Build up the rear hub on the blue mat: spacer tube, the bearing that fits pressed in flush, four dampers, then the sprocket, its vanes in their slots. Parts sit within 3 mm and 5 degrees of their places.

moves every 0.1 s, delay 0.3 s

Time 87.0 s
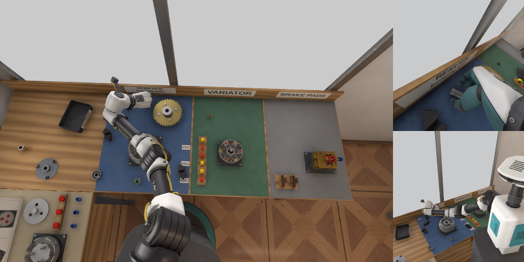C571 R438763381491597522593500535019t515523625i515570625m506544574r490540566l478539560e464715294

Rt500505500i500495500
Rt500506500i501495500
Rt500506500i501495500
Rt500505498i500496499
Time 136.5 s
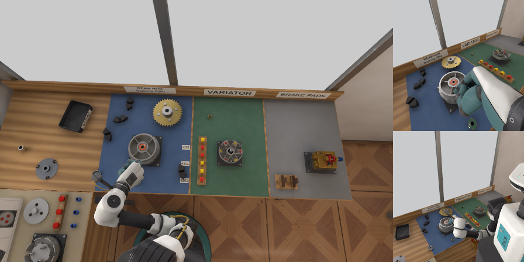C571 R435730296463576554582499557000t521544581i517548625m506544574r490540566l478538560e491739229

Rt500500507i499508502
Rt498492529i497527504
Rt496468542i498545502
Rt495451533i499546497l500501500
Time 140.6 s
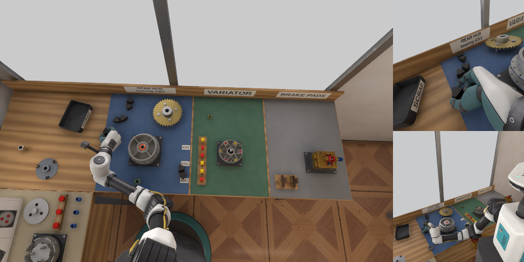C571 R394763340446564554571500571017t515523625i516567626m506544574r490540566l478539560e466735249

Rt501512497i502488496m500500497l501500497
Rm500500497r500500497
Rt500513497i501487497m500500497r500500497l501501497
Rm500500497r500500497
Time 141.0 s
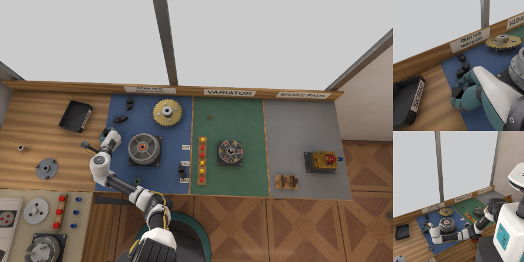C571 R394763340446564554571500571015t515524625i515564626m506544573r490540565l478539559e466735249

Rm500500497r500500497l500500498
R501498498t501513497m500500497r500500497l500500498
hold
Rm500500497r500501497l500501498
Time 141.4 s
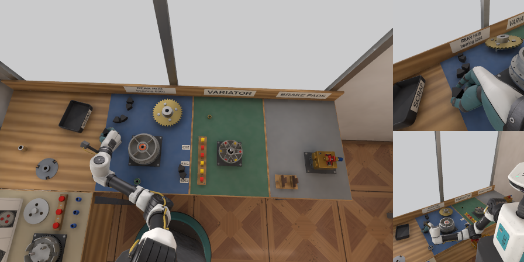C571 R394763340446564554571500571014t515525625i515564626m506544570r490540561l479540555e466735249

hold
Rm500500497l500501498
Rr499501499
R501491498
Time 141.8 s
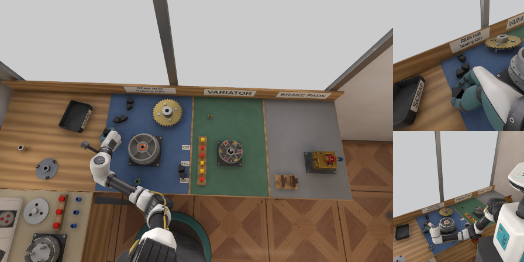C571 R394763340446564554571500571014t515525625i515564626m507544566r490540558l479540553e466735249

R504479497500501500500
R512467495500503500500m500501499r500502499
R524459491500505500500
R535460487500507500500
R543466484500509500500
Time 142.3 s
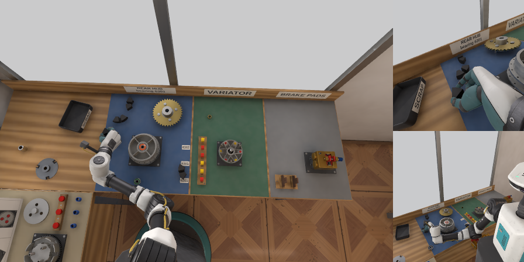C571 R395760339446564554571500570014t515525625i515564626m507544563r490542556l478541551e467735249

R548474482500511500500
R551480482501512500500
R552486482501512499500
R553489481500512499500
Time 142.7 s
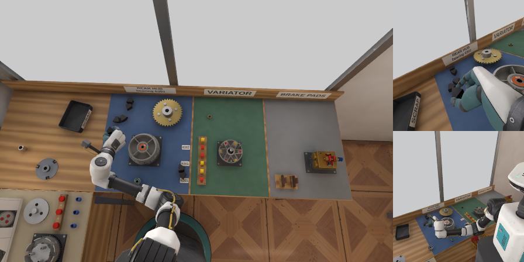C571 R405746336450564558576501565014t515525625i515564626m507545563r490543556l478541551e479734252

R553493481500513500500
R553496482500513500500
R549501483500512500500
R540505486500509499500
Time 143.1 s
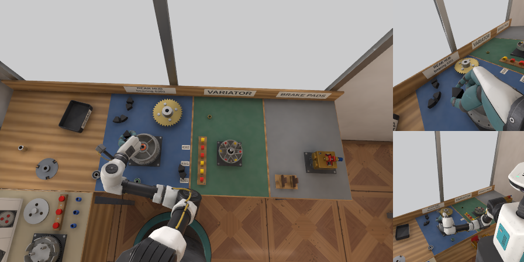C571 R427739329460564566586500552014t515525625i515564626m507545563r490543556l478541551e497729255

R527508490500507499500
R511508495
R501506498
R498504500
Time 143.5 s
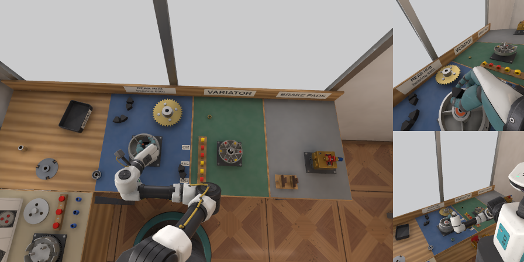C571 R450739321472564571593500536014t515525625i515564626m507545563r490543556l478541551e515718259

hold
hold
hold
hold
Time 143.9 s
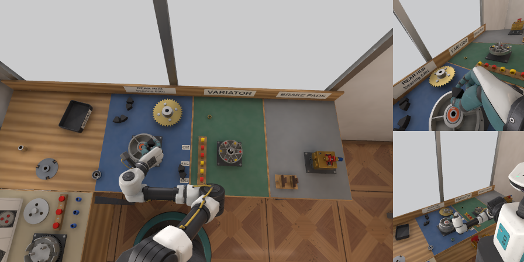C571 R454742320475564572594500533014t515525625i515564626m507545563r490543556l478541551e517718257

hold
R497499499
R496499499
hold
hold
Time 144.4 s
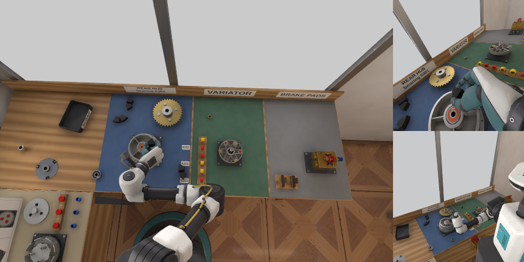C571 R454743320475564572594500533014t515525625i515564626m507545563r490543556l478541551e517718257

hold
R499500499500499500500
R498501500
R498502500500499500500
R498503499
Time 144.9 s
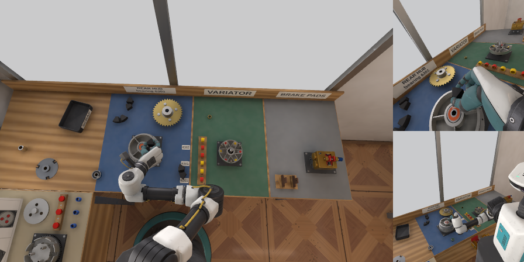C571 R453743320475564572594500533014t515525625i515564626m507545563r490543556l478541551e516719257

R499504498
R498504499
R498502499
hold
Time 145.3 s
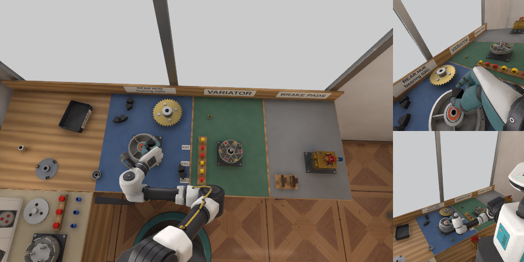C571 R453744320474564572594500534014t515525625i515564626m507545563r490543556l478541551e517719256

hold
R499500499t500506499i501493498
R499501499t500501500i500500501
Rt500498500i500502500
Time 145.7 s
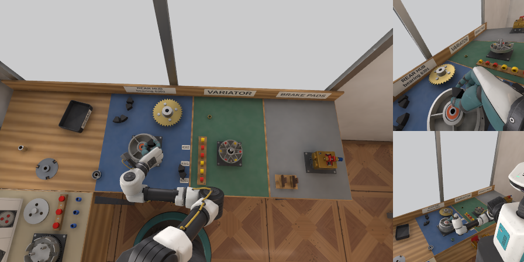C571 R453745320474564572594500534014t515525625i515564626m507545563r490543556l478541551e516720255

R499497500t500496500i500504500
R499491500t501493500i500510499m500500502r500499502l500499502
R498484499t501495500i500508499m500497504r500496503l501497503
R494485497t500500499i500504499m500498507r500499505l501498505
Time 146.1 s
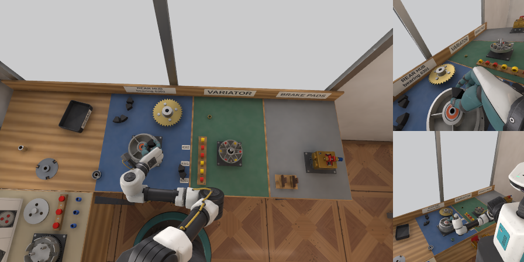C571 R453746320474564572594500534017t514523625i515566627m507545563r490543556l478541551e516721254

R491489496t500503500m500499507r500499504
R485496494i500499500m500501506
R482503492t500501500m500501504r500500502l500500502
R486508494r500500502
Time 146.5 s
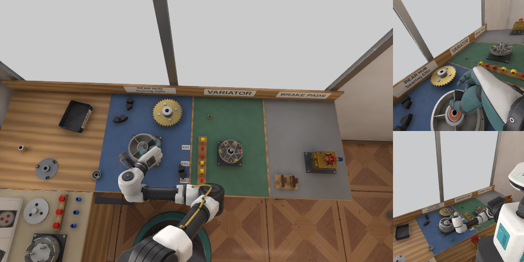C571 R452741320474564572594500534024t515519624i515574625m507543568r490541560l479539555e517718258

R494509497r500500502l500500502
R498509500m499500501r500500502
R499506501r500500502l500500502
R496494505m500500501r500500502
